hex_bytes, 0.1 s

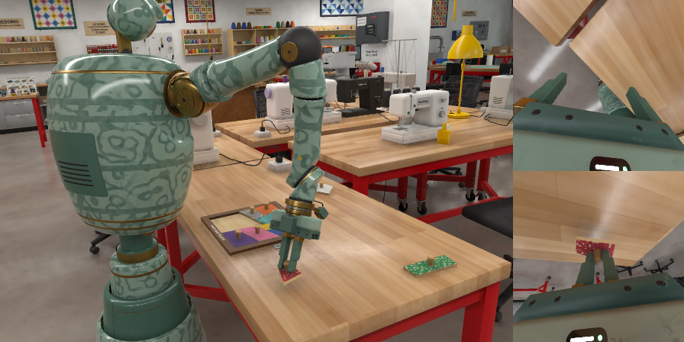R 47 482 817, -25 91 -32, 79 0 -62, 16. L -442 412 1685, 0 100 1, 86 1 -51, 110. Base. Camera 547, -1 29 96, 100 5 0

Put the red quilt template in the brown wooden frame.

8D774377D790803706FEF800800800800800800000800800800
